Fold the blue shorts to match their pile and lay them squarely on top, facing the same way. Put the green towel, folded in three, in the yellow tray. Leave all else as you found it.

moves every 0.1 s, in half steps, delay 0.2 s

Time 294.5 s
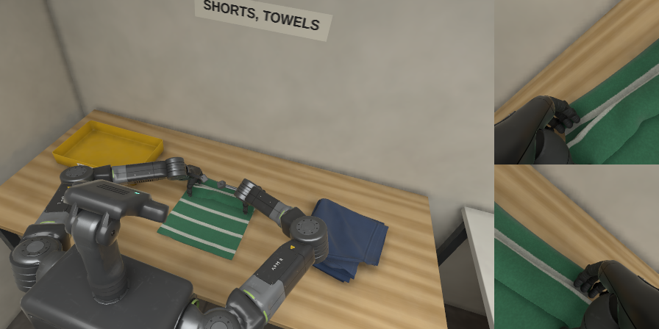C544 R522750451501600500534500594062t515510624i521587625m504586624r487584622l472587610e555677364 L466750471500600500467500406065t515494624i521414625m504414625r487416622l473414610e383696421

R499502494 L497502493
R499502494500500500500i500501501 Li500499500m500498500
Ri500500501m499501501 Li500501500m500499500
Ri500498501m499499501 Li500502500m500501500
Rt500505500r501498500l499500500 Li500503500m500502500
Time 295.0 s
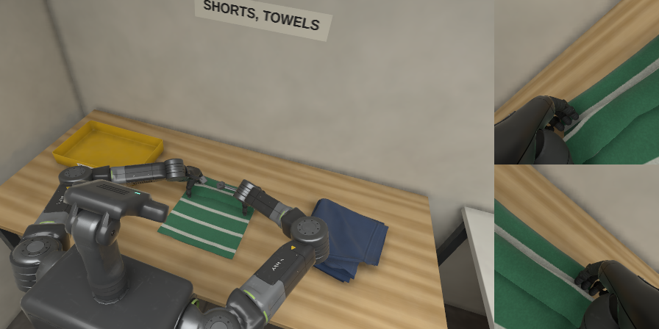C544 R522750450501600500534499594070t515506624i521592625m504592625r487588622l473588610e555676364 L465750470500600500467500406071t515494624i521408625m504408625r487412622l473412610e382696421

R500500498t500512500i500494500m500497500 L498500498i500503500m500503501
R500494498t501519499i500490500m500495499 L498492498i500504500m500503501
R501486496t501516498i500490499m500494499r500497500l500500499 L498486498m500503500
R501484496t500488500i500501500m500498500r500502500l500504499 L498484498i500503500m500503500
R498484498t499486501i500502500m500497501r500499500l500500499 L498484498t500498500i500503500m500503500r500502500l499500500
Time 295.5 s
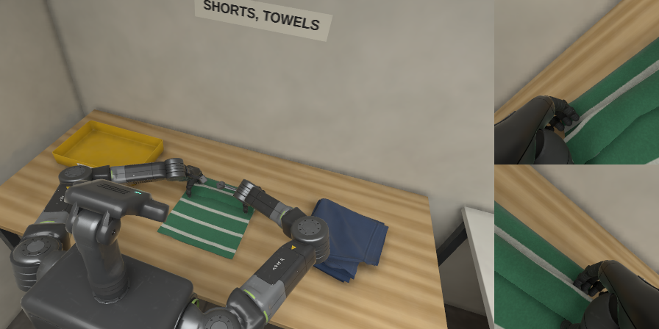C544 R522749450501600500534500594045t516524624i521582626m504586625r488585622l473585610e555676364 L465749471500600500467500406067t515494624i521412625m504411626r487412622l473412610e382696421

R498490500t499487501i500503500m500500501r500501500 L500488500t500496500m500501500r500506500l500504500
R500494502t500498500i500498500m500497500r500497500l499499499 Lt500490500i500505500m500502500r500506500l500504500
R501496504 L502496502t500499500i500501500m500501500r500503500l500499499
R503496507t500503500i500498500m500497500l500498500 L501496504t500491500i500506500m500504500r500502500l499499498
R503496507t500503500m500499500r500497500l500498500 L503496507t500499500i500502500m500502500l499493498
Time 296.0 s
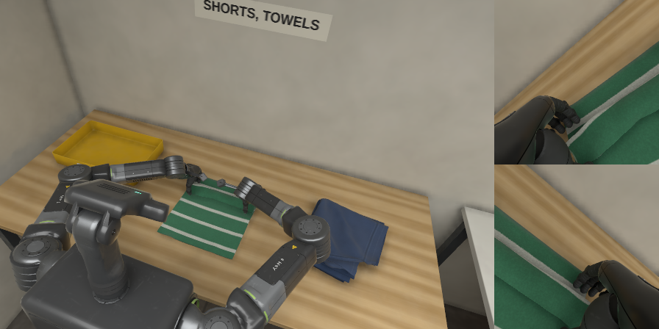C544 R522747451501600500534500594059t515510625i521584626m504584626r488585622l473585609e556675364 L465747471500600500467500406057t515488624i521417625m504414625r487418622l474419611e382695421

R503498509t500512499i500495499m500497499r500495500l500496500 L503496507t500498500i500504500m500505500r500503500l499497498
R503498509t500503500i500496500m500496500 L503496507i500501500m500502500l500502499
R504498509t500508499i500495500m500496500r500496500l500496500 L503498507t500493499i500504500r500504500l500507500
R504498509t500499500i500499500m500499500 L503498507t500499500i500502500m500502500r500502500l500501500
R503498507t500503500i500498500m500499500r500496500l500496500 L503498505t500497500i500505500m500505500r500504500l500504500
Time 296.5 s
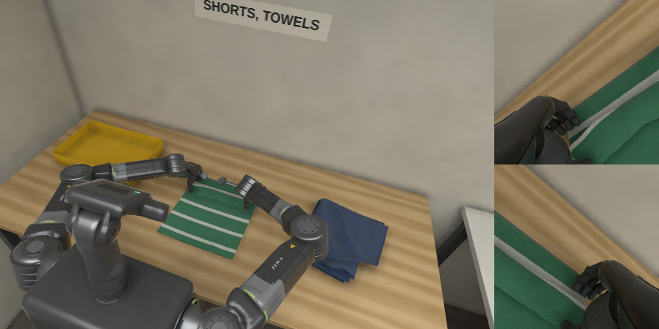C544 R523747453501600500534500594046t515518624i521579625m504579625r488579622l473581609e554675365 L466747473500600500467500406050t515485624i521421625m504419625r487421622l473417609e383695421

R501498504t501512498i500493499m500496499 L502496502i500503500l500504500
R502498502t500501500i500497500m500496500 L500498502m500505500
R500500500502500500500t500507499i500496500m500497500 Lt500493499i500503499m500502499l500502500
Rt499494501i500501500 L500502498502500498500t500499500i500501500m500502500
R500504498i500501500 L500504498t500496500i500503500m500502500r500506500l500506500
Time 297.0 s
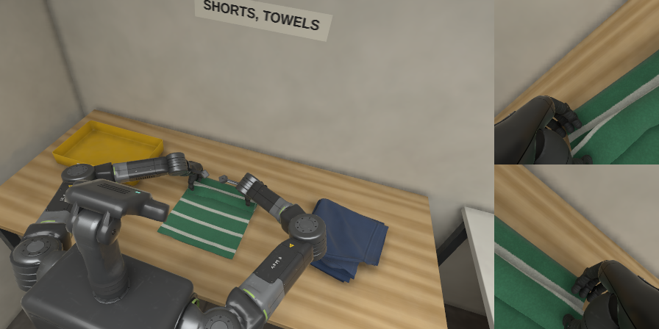C544 R524747455501600500534500594034t516525623i521573625m504575625r488575622l473576609e554676365 L466747474500600500467500406040t515481624i521426625m504424625r487425622l473423609e384695422

R500506498502500498500 L498506498504500499500t500503501i500499501m500501501r500501500l500501500
R498506498 L498506498r500499500l500498500
R498504498502500498500 L499506496l500497500
R498504498 L500506498
R500506498502500500500 L500506498502500500500
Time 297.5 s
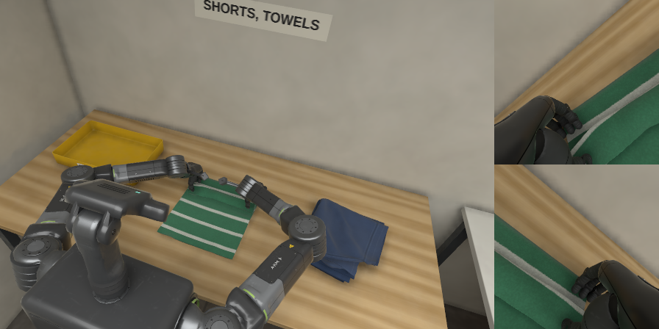C544 R524748455501600501534498594038t515520624i521574625m504574625r488575622l473576609e554677365 L466748474501600502467502406038t515480625i521427626m504426626r487426622l472424609e383696421

R500506498 L500506498
R500506498t500499500 Lm500500499
L498504498
hold
Rt501499501
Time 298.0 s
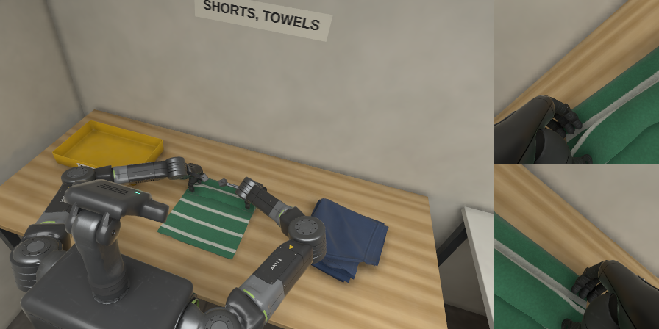C544 R524750455501600503534497594039t515520624i521574625m504574625r488575622l473576609e554678365 L466749474501600503467503406039t515480625i521427626m504426625r487426622l472424609e384697421

Lt500500499
Ri500500501m500501501 Li500499499
Rt501498500 L500504498498500500500
R500504498498500500500i500501501l500501500 Lt499501500m500499500r500499500l500499500
R500506498 L500504498498500502500i500499500
R498506498498500502500t501496500i501503499m500503500r500502499l500502500 Lt500503501i500497501m500497501r500498500l500498500
Rt501496500i501503499
R499504496t501495500i500503499m501504500 Lt500504501i500497501
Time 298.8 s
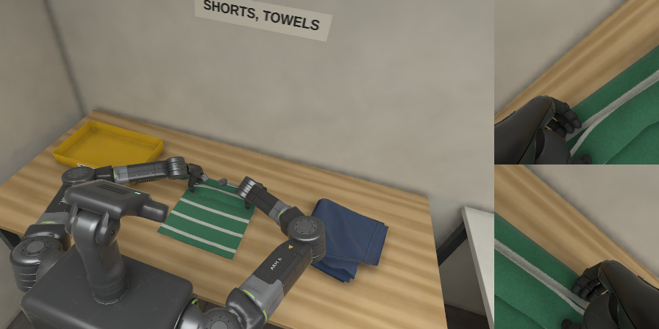C544 R524750455501600502534498594039t515520624i521574626m504574625r488575622l473577609e553678366 L467750474500600502467502406040t515480624i521426625m504425625r487425622l472423609e384697421

hold
Rt501494501i500504501m500505501r500502500l500502500 L496504497t500506500i500496500m500496500r500498500l500498500
Rt501494501i500504501
R499504496t501493501i500505501m500506501r500503500l500503500 L497504495t501507501i501496500m500495501r500498500l500498500
R499504494t501493500i500505500m500506501 L497504495t501508501i501495500m500495501r500498500l500498500
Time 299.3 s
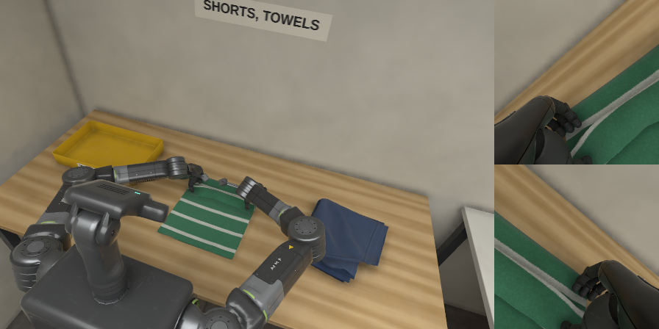C544 R523750455500600501534499594045t515517624i521577625m504577625r488578621l473579609e553678366 L467750474500600502466502406044t515482624i521423625m504423625r487423622l472421609e384697421

R499504492t500493500i500505500m500507501r500502500l500502500e500496500 L497504495t501508500i500495500m500494501r500497500l500497500
R499504492t500492500i500505500r500502500l500502500 L497504493t500508500i500494500m500493501r500497500
R499504494t500492500i500505500m500507500r500503500l500503500 L497504493t500508500i500495500m500493501r500497500l500497500
R499504492t500493500 L495504493t500507500i500495500m500493500r500497500
R499504492t500492499i500505499m500507499r500503500l500503500 L496504491t500508500i500495500m500493500r500497500l500497500
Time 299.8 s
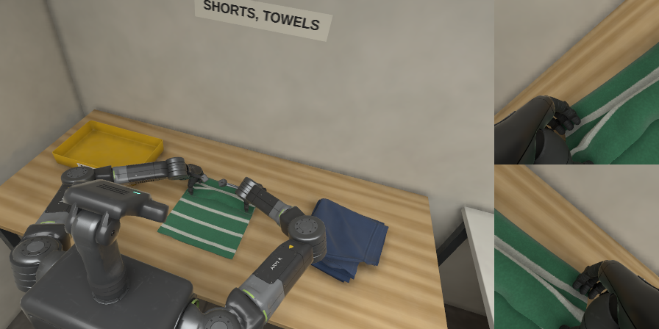C544 R523750454500600502534498594057t516511625i521583626m504583625r488581621l473584609e554677365 L466750473500600502466502406057t515489625i521417625m504418626r487418622l472416609e383697421

R497504491m500506500 L496504491t500507499
R497504491 L497502493t500502500i500498500m500497500r500501500l501500500
Rt500503500i500498500m500500501r500496500l500496500 L497502495t501490500i500505500m500503500r500504500l500505500
Rt500511500i500493500m500496500 Lt501477499i499512500m500507500
Rt500519499i500489500m500493500 L498502498498500500500t502468495i499518499m500510499
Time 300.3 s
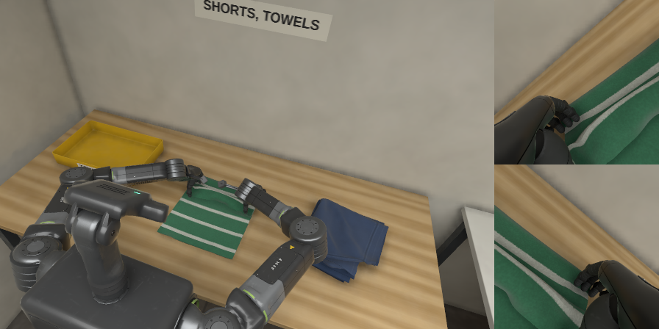C544 R523750453500600501534498594066t516507624i521587625m504588625r488583621l473585609e554677365 L466750472500600502466502406065t515493625i521413625m504413625r487417622l473416610e382697421

Rt501519498i500489500m500493499l500499500 Li499516498m500510499r500505500l500504500
R501502496t500511499m500494500r500496500l500496500 Lt500490497i500511498m500510499r500509500l500509500
Rt500503500i500495500m500494500r500493500l500493500 Lt499502501i500505499m500508500r500511500l500510500
R501502496t499499501r500493500l500493500 Lt499506503i500502501r500509500l500508500
Rt499498501m500497501r500495500l500495500 Lt499507503m500503501r500506500l500505500
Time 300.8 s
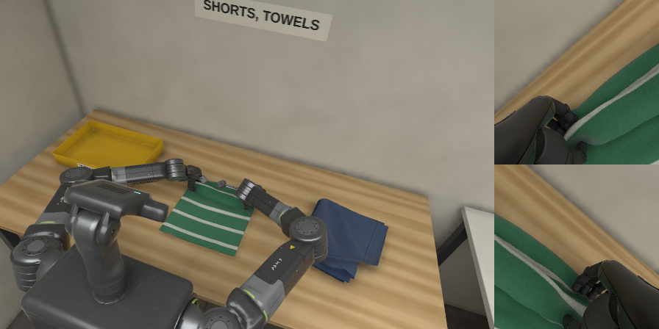C544 R522750453500600501534499594037t516525623i521576625m504579624r488576621l473578609e555677365 L466750472501600502466502406019t516465621i520432624m504428624r487428622l472427609e382697421

Ri500498500m500498501r500496500l500496500 Lr500504500l501504500
Rt500498500m500498500 Lt500503501m500502501r500504500l501504500
Rm500498500r500498500l500498500
Rt500498500r500498500l500498500 Lt500502500m500502500l500502500
Rt500497501r500499500l500499500 Lt500502500i501500500m500501500
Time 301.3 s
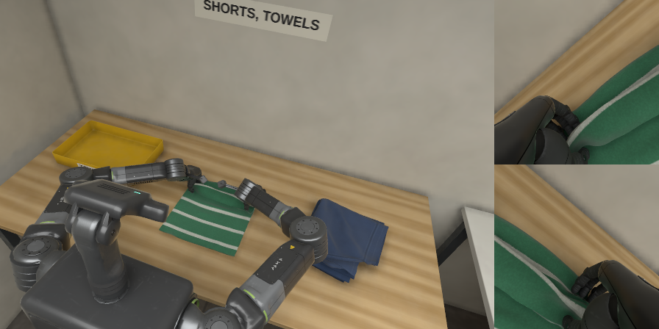C544 R522750453500600502534498594036t516524623i521574625m504575625r488570621l473571609e555677365 L466750472501600502466502406025t515472624i520433625m504432625r487436622l473435609e382697421

R501500496t500494501i500503500m500502500r500505501l500505501 L499500496t500507501i501495501m500496501r500494500l499494501
R501498496498500500500t500494501r500507500l500507500 L499496496498500502500t500505501i500496501m500497501r500493500l500493500
R501494496t500488500i500509500m500508500r500513500l500510500 L500494498t500510500i500490500m500491500r500486500l501488500
R500492498498500500500t499487500i500511500m500510500r500512500l500510500 L500492500t500513500i500485500m500485500r500485500l500484499
R500490498t499488500i500509500m499509500 L500490500t500512500i500483499m500483499r500487500l500488500
R500486500i500503500l500505499 L498486498t500508500i500486499m500487499
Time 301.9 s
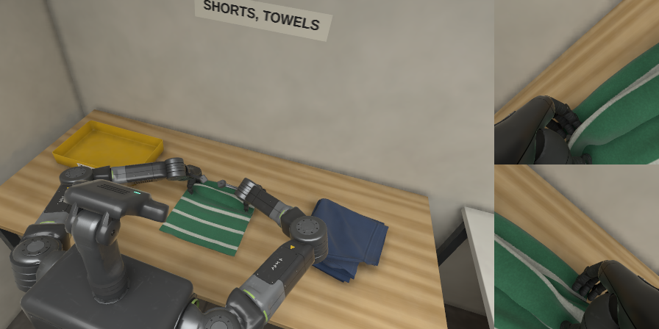C544 R522749452501600501534499594051t515515624i521580625m504581625r488580622l473581610e555677365 L466749472500600501466501406041t515481624i521425625m504425625r487425622l473424610e382697421

R500484498t500499500m500500501 L501484496i500497500m500496500l500497500
R498482498t500502500i500499500l500501500 L501482496t500501500i500503501m500503501
R496482497m500498500 L503482496
R496482497 L501480496i500503500
R496480497 L503480496e503486505
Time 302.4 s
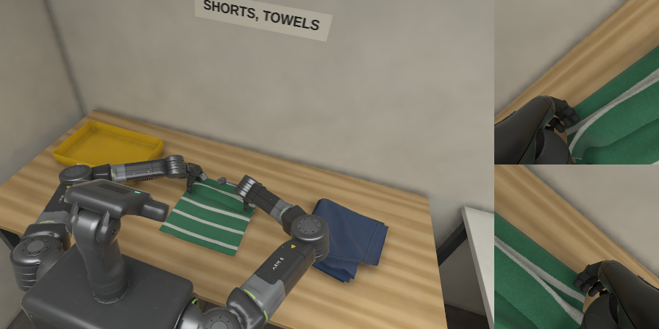C544 R522746452501600500534500594063t515508624i521585625m504586626r488585622l473588609e555675364 L466746471500600501466500406062t515491624i521414626m504414625r487415622l472412610e382695421

R496480497t500501500i500499500 L501480496i500499500l500501500
R496482497r500499500 L501484496i500501500m500501500
R498486498r500498500l500498500 L500484498i500501500r500502500l500501499
R500488500t501506500i500496500m500498500 L502486500498500500500t500493500i500504500m500502500l500501499
R502488502500500502500t500503500i500497500m500497500r500497500e495490503 L502488502t500497500m500503500r500503500l500501500
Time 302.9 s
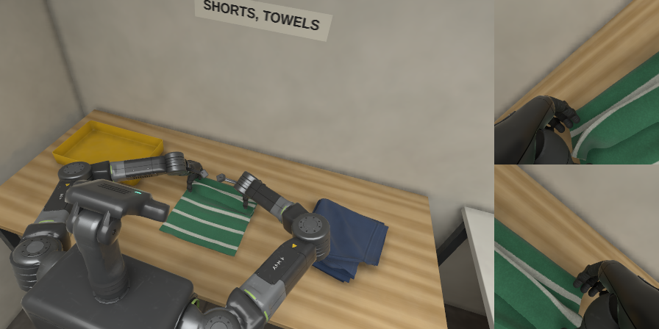C544 R522742452501600500534500594061t515509624i521585625m504585625r488585622l473587610e555673364 L466742471500600501466500406061t515491624i521415625m504415626r487415622l472414610e382693422

R501488506t500507500i500496500l500499500 L503490505t500494500i500504500l500502500
R503488509498500502500t500499500i500499500m500499500r500499500 L503490509498500500500t500501500i500501500m500501500l500501500
R503492509t500502500i500498500m500499500r500498500l500498500 L504490511t500498500i500502500m500501500r500501500l500502500
R506490511498500502500t500507499i500495500m500497500r500497500l500497500 L506490513496500499500t500492499i500504499m500503499r500503499l500503500
R505490515497500504500t500502500i500498500l500499500 L507490516496500499500t500499500i500502500m500503500
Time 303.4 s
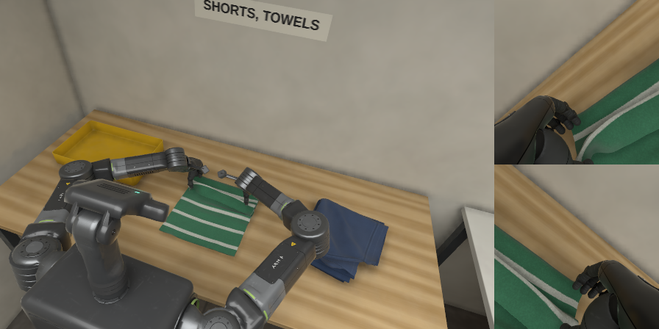C544 R522739454499600499534501594053t515513624i521580625m504582625r488582622l473584610e554671365 L467739473500600498466499406053t515486625i521420625m504418626r487418622l472416609e384691422

R507490518497500504500t500505500i500497500r500497500l500497500 L507490519496500499500t500496500i500503500r500503500l500503500
R507492519497500504500t500499500i500500501r500499500l499500500 L508490522496500499500t500502500i500500501r500501500l500501500
R508492522497500504500t500501500i500499500r500497500l500497500 L508492524496500499500t501500500r500502500l500502500
R508494524495500503500t500505500i500497500m500497500 L508494526494500501500t500495499i500503499m500502499r500502500l500502500
R510494524495500503500t500501500r500497500l500499500 L510494526494500501500t500498500i500503500m500504500r500503500l500503500
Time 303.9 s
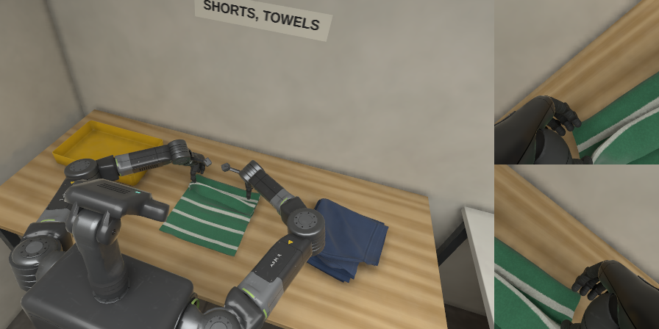C544 R524738459497600496534505594045t515518624i521577626m504579625r488578622l473581610e552672367 L469738478501600495466495406046t515482624i521423626m504421626r487422621l472420609e388690423

R510496524495500503500t500503500i500497500m500499500l500497500 L509494528494500499500t500496500i500504500m500502500
R508496522497500504500t500498500i499500500m500498500l500498500 L510496526496500499500t500502500i501500500r500501500l500501500
R504496513i500501500m500498500 L506496513498500500500t500501500m500502500
R502496502500500500500i500501500m500498500 Li500499500
hold
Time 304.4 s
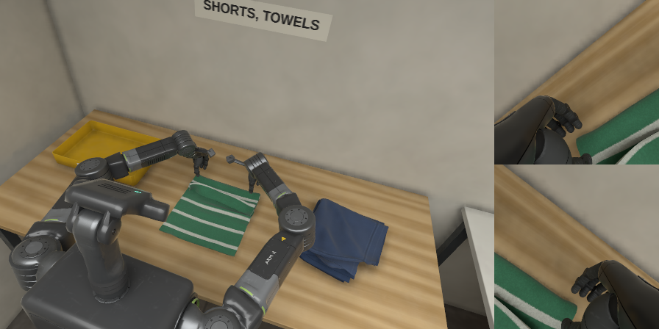C544 R526737465493599492533510594040t515520624i521574625m504576625r488575622l473577610e546674371 L472737485500599489466490406040t515480624i522426625m504424625r487425621l472423609e397689423

L498498498
R500502500t500501500i500499500l500499500 L498502500
R502512502t500506500i500497500m500499500 L501512504i500501500r500501500l500501500
R503520507t500501500i500499500m501500500r500499500 L503520507
R503524507m500499500 L503524507t500495500i500503500m500501500r500501500
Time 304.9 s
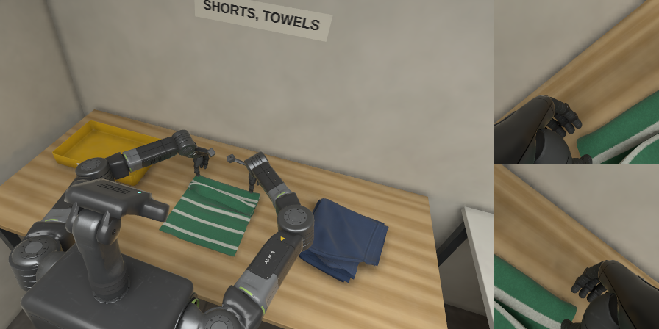C544 R526737466493599492533510594040t515520624i521574625m504575625r488575622l473577610e546674371 L471737485500599489466490406040t515481624i521425625m504426625r487425621l472423609e396689423

R503522507498500502500t500498500m500499500l500499500 L501522506t500501500i500501500m499500500r500501500l500501500
R501520504 L501520504498500500500t500496500i500503500m500502500
R500518502500500500500r500499500l500499500 L502518502t500501500i500501500r500501500l500501500
R500516500t500505500i500497500m500499500 L502518500i500499500m500501500
R502516500t500501500i500499500m500500501 L500516500t500501500i500499500
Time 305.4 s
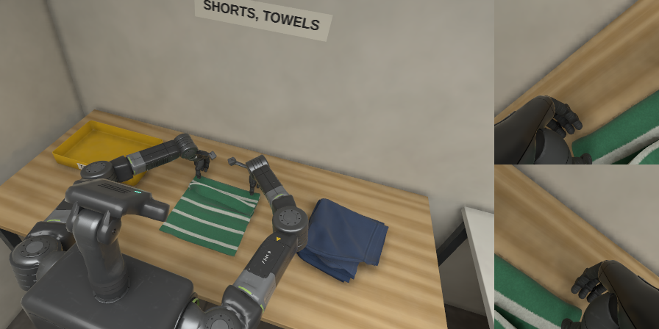C544 R527744468493599491533511594038t515520624i521573625m504573625r488574622l473576610e543679373 L472744487500599488466489407035t515478624i521429625m504427625r487426621l472424609e399692423

R500516498m500499500e493506505 L498514500
R498514498 L498512498
R500510498 L500512498
R500510498 L500510498e506498499
R500508498 L500508498
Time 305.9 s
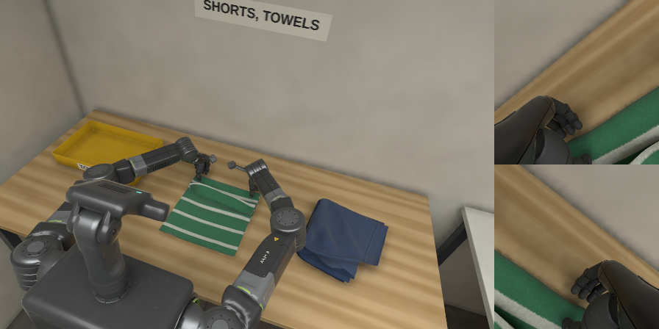C544 R527749468493599491533511594036t515522624i521572625m504572625r488573622l473575610e542681374 L472749488500599488466489407036t515479624i521428625m504428625r487427621l472425609e401694422

R498506498 L498504498
R498506498 L499506496
R498504498 L498504498
hold
hold
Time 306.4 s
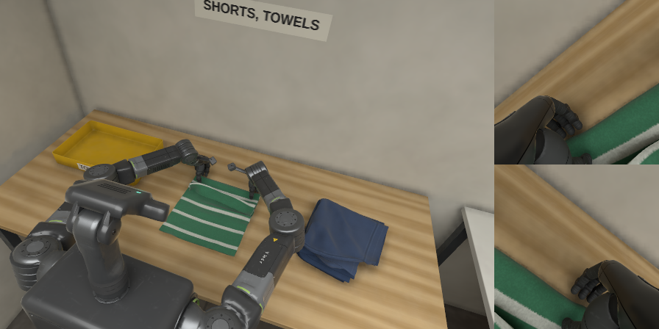C544 R527751468493599491533511594036t515521624i521572625m504572625r488573622l473575610e542682374 L472750488500599488466489407036t515479624i521428625m504428625r487427621l472425609e401694422

Rr499497500l500498500 Lr500503500l500503500
Rt501506499i500497499m500499500r499494500l500493500 L500502498502500500500t500494499i500503499m500501500r500506500l500506500
R499502496502500500500t502516496i500491498m500496499 Lt501483496i500509498m500504499
R499500496t502523494i500488498m500494499 Lt502477494i500512497m500506498
Rt503529490i500485496m500491498r500498500l500498500 L499500496t503471490i499515496m500509498r500502500l500502500
R500498498500500498500t503526488i499485495m500491497r500496500l500497500 Lt503473488i499515495m500509498r500503500l500504500
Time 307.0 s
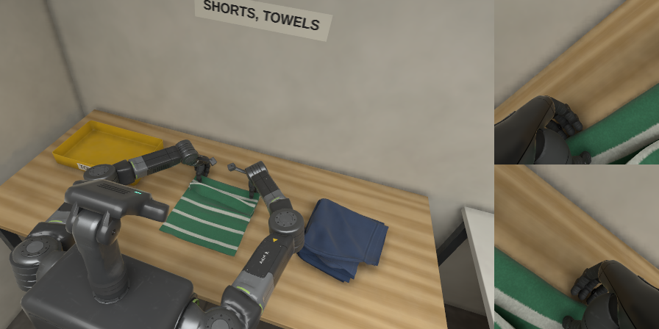C544 R527751468493599492533510594022t516531622i521566624m504569624r487568622l473569610e542682374 L472751488500599489466490406022t516469622i521434624m504431624r487432621l472430609e401695422

Rt502517493i499487496m500492498r500495500l500495500 L498498498502500498500t502481491i499513496m500508498r500505500l500505500
R498496498502500500500t501512495i499488497r500495500l500495500 Lt502484493m500506499r500505500l501505500
R500496498502500500500t501511496i500488497r500496500l500496500 L498498498t502486494i500513497r500505500l501504500
R500498498t501507497i500489497m500497500r500496500l500496500 Lt501489496i500511497m501503500r500504500l500504500
Rt500503500i500492498m500498501r500496500 Lt500494498i500509498m501502500r500504500l500504500
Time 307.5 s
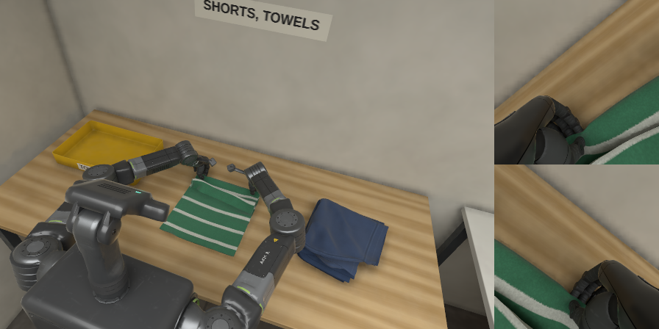C544 R527751468493600493533509594000t516546619i520561624m504560623r487562622l473563610e543682373 L472751488501600490466491406001t517456619i520439623m504440623r487438621l472436609e400695422

Rt500501500i500493498l500497500 Lt500495498i500508498m500502500l500503500
Rt500500501i500494499r500498500 Lt500497500i500507499r500502500l500502500
Rt500503500i500492498m500498500r500498500l500498500 Lt500492498i500509498m500503500
Li500510497r500501500l500501500
Rt501511496i499488496m500495499l500498500 Lt501485493i500514495m500506498r500502500l500502500
Rt501512495i499487496m500495498r500499500 L498500498
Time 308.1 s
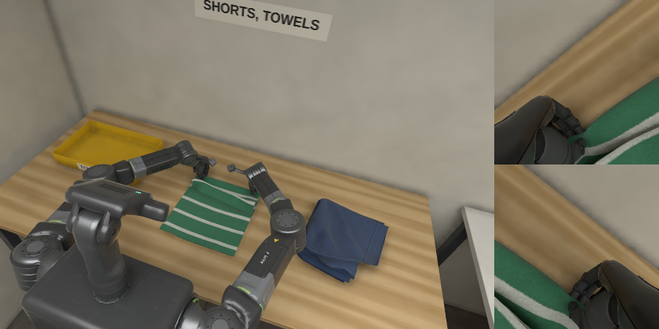C544 R527751468493600493533509594000t517545621i521560625m504559625r487556622l473558610e542682374 L472750488501600490466491406001t517457621i521440625m504442624r487444622l472442609e400695422

Rt502519490i499482493m501492496r500498500 Lt502478489i499518493m500507497r500502500
R500498498l500499500 Lt502478488m501507497l500501500
Rt503525486i499479491m501491496 Lt503473485i498521491m501509496
Rt503526485i499478490 Lt503472484r500501500l500501500
Rt504526485i501477490m500490496r500499500l500499499 Li499522491m500509496
Lr500501500l500501500
Rt506526485 Lt504472484i500523491m501510496r500501500l500501500
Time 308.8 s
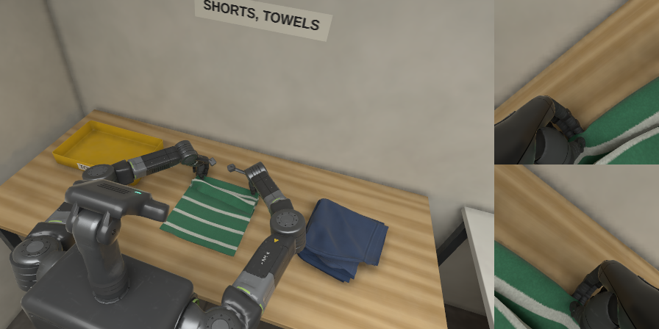C544 R527751468493600493533509594000t514546620i516560625m504558625r487554622l473555609e542682374 L472750488501600490466491406000t517456621i521440625m504443624r487446622l472444609e400695422

Rt506527485 Lr500501500l500501500
Ri504476490r501499500 Lt504471483i500524490m501510496r500501500l500501500
Rm501489495l500499500 Lr500501500
Lm500510496r500501500l500501500
Lt504470483
Lr500501500
hold
R498498498 L498500498m501510495l501501500
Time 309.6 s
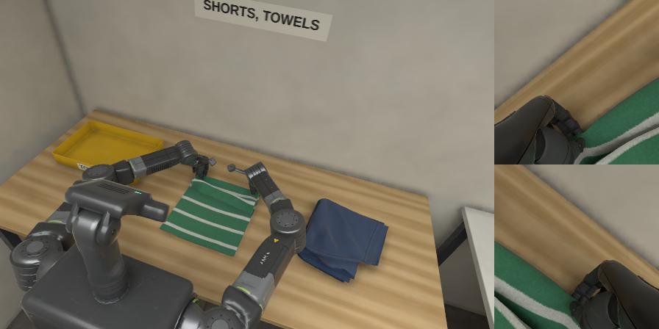C544 R527751468493600493533509594000t514546621i516561625m504558625r488553622l473554609e542682374 L472750488501600490466491406000t516456622i518441626m503444625r487448622l472446609e400695422

R498494498 L498496498i502525489
R498492498 L499494496
R499488496 L499490496
R499484496 L499486496
R497482493 L499482494502500500500
R497482493 L499480494
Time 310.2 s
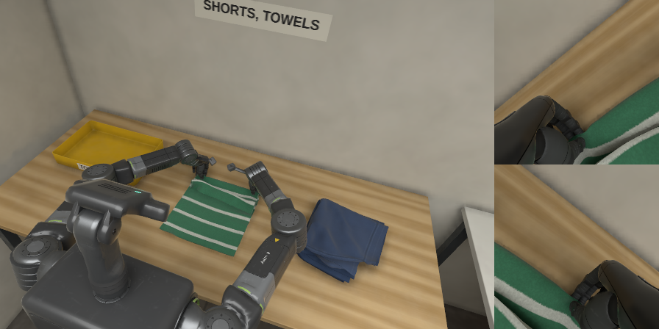C544 R527749468493600493533509594000t514546621i516561626m504558625r488553622l473554609e543681373 L472749487501599490466491406000t516456622i518441626m503444625r487449622l473447609e399694422

R497480493502500498500 L499478494
R495476493 L499476492
R496474491 L497474491
R498470489 L496472489502500498500
R496468487502500500500 L494468489
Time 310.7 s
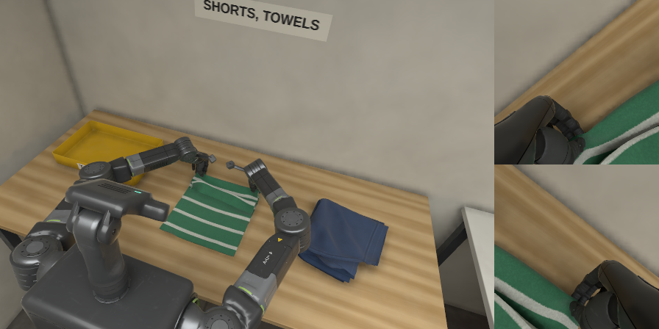C544 R526744467494600494533508594000t514546621i516561625m504558625r488553622l473554609e545679372 L472744486501600491466492406000t516456622i518441626m503444625r487449622l473447609e398692423

R495462485e512474492 L495462485
R495456483502500498500 L495456483502500500500
R493452481502500498500 L493452481504500499500
R492450476502500498500 L492450478
R492448476504500499500 L492446476502500498500e479474502
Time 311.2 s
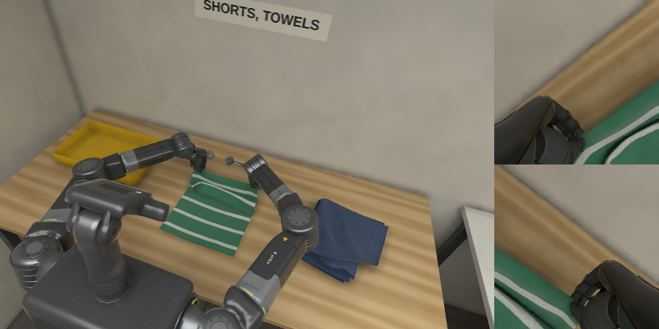C544 R525735464495600496533506594000t514546621i516561626m504558625r488552622l473554609e548672370 L471735483502600493466494406000t516456622i518441626m503444625r487449622l473447609e393689423

R490444474504500499500 L493444472504500499500
R490442474 L490442474
R490440474504500499500 L490440474504500499500m502511495
R492442474504500499500e512464480 L490440476504500499500
R492440476504500499500 L492442474504500499500t504470482
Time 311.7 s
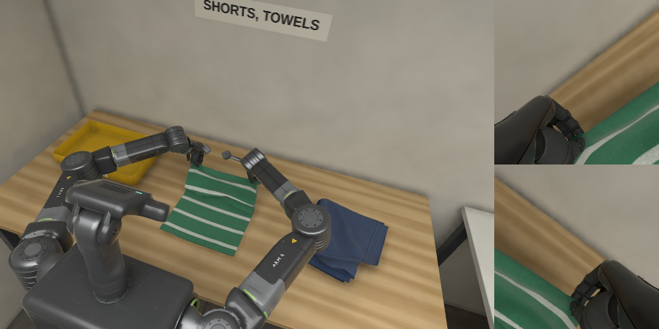C544 R523720457496600500533502594000t514546621i516561626m504558625r488552622l473554609e554664364 L469720477503600497466498406000t516456622i518441626m504444625r487449622l473447609e386682424

R492440476504500499500 L492440476504500499500r500501500
R490440476504500499500 L492440476504500499500
R492438476504500499500 L492438476504500499500
R492438474504500499500 L492438474504500499500e492470499
R490436474507500497500 L490436474507500497500e490468498
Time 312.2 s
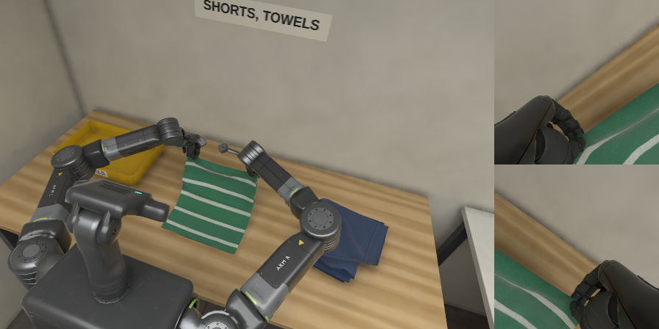C544 R521705451497600504534497594000t514546621i516561626m504558625r488552622l473554609e557655358 L467705471505600502466503406000t516456622i519441626m505444625r487450622l473447609e382676423

R490436474507500497500 L490438474507500497500e491470496
R492438476505500497500 L492436476505500497500
R492436478506500499500 L492436478504498499500
R492440478506502499500 L492440478506500499500
R493440481507500497500e497470485 L493438481507500497500
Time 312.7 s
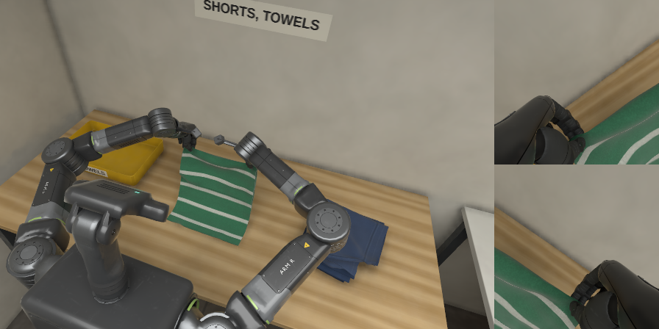C544 R519689446500600510534491594000t514546621i516561626m504558625r488552622l473554609e558648353 L464689465507600507467509406000t516456622i519441626m505444625r487450622l473447609e380669422

R493440481505500497500 L493442482507500497500
R495442483507500497500 L495442483506500499500
R495444485506500499500 L495444485506500499500
R496448487506500499500 L496446487507500497500
R496450489507500497500 L496450489507500497500
